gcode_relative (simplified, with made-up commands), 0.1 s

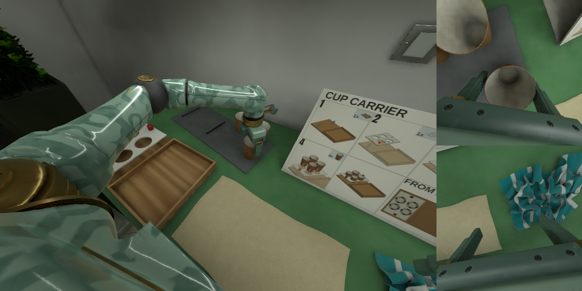R 380 -283 176, 0 0 -100, 0 -100 0, 110. L 585 164 68, 11 -10 -99, -67 -74 0, 81. Base. Head 34 46. Camera 169 45 489, 57 39 -72, 56 -83 0

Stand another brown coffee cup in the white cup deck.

T2 G91 G1 X0.2 Y-0.1 Z-0.4 A0.0 B0.0 C0.0 S78.5
